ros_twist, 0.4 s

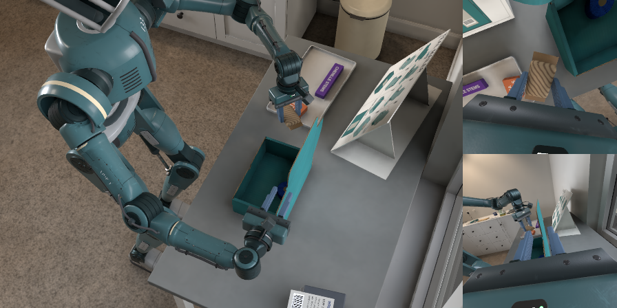R 593 -200 1038, 9 100 -4, 100 -9 -2, 30. L 509 155 901, 7 -6 -100, -71 -71 -1, 47. Base. Camera 793 -904 2322, -24 51 -83, 94 35 -5

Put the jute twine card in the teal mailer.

right_twist: {linear: {x: 0.000, y: 0.000, z: 0.000}, angular: {x: 0.00, y: 0.00, z: 0.00}}
right_gripper: {position: 0.030}
left_twist: {linear: {x: 0.037, y: -0.261, z: -0.011}, angular: {x: -0.01, y: 0.00, z: 1.30}}
left_gripper: {position: 0.045}
cmd_vel: {linear: {x: 0.000, y: 0.000}, angular: {z: 0.000}}
